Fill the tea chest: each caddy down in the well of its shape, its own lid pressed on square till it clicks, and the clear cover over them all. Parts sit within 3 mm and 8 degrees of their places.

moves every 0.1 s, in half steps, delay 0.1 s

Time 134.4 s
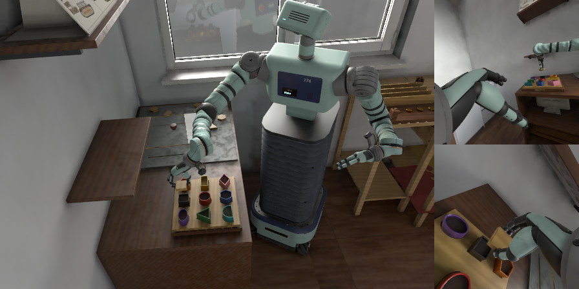C539 R451721455500600500400500498037t513513605i520563605m506563606e477687530 L609714467422562511552553567081t513510603i518411604m503410605e678716544

hold
hold
R500508502
R500520500
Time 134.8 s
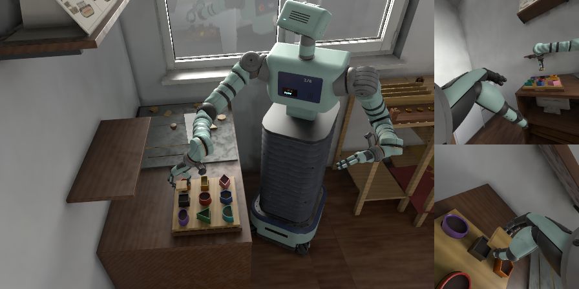C539 R451721455500600500400500498037t513513605i520563605m506563606e477687530 L609714467422562511552553567081t513510603i518411604m503410605e678716544

R500530500
R500536500498498500500
R500530500t504530491
R500520502
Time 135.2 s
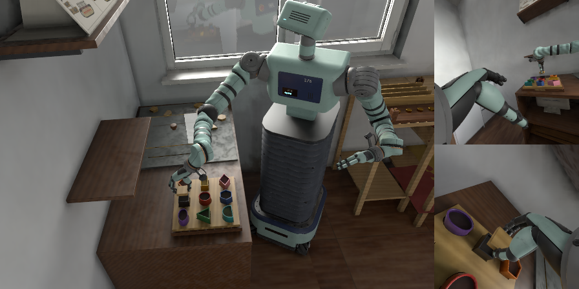C539 R451729455500600500400500497037t513513605i520563605m506563606e478689531 L609714467422562511552553567081t513510603i518411604m503410605e678716544

hold
R502500502
hold
hold
hold
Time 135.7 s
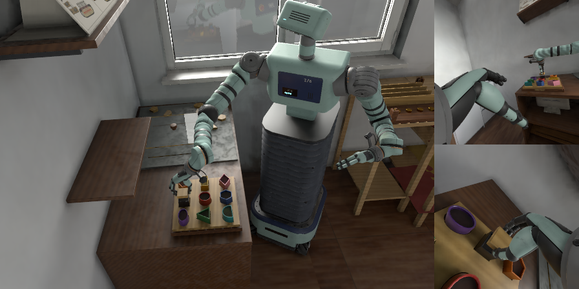C539 R451731455500600500400500497037t514513605i520563605m506563606e478690531 L609714467422562511552553567081t513510603i518411604m503410605e678716544

R500500502500498500500
R502504502
R504508502500498500500
R504508502
R502506502500498500500
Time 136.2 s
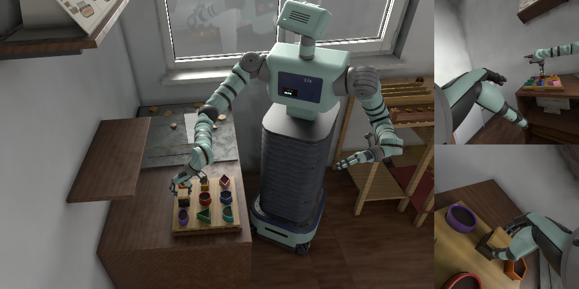C539 R451733455500600500400500496037t514513605i520563605m506563606e478690531 L609714467422562511552553567081t513510603i518411604m503410605e678716544

R500506502
R500508502
R500508502
R500506502t502531491
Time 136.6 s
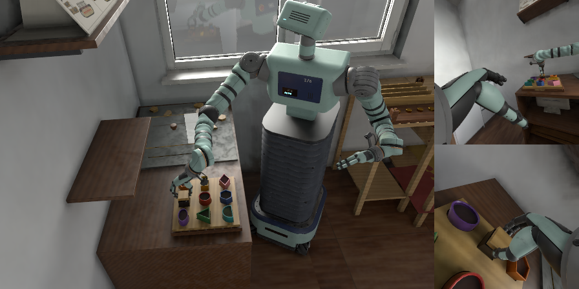C539 R451735455500600500400500495037t514513605i520563605m506563606e479691532 L609714467422562511552553567081t513510603i518411604m503410605e678716544

R502506502
R502506502
R502510502
R500514502
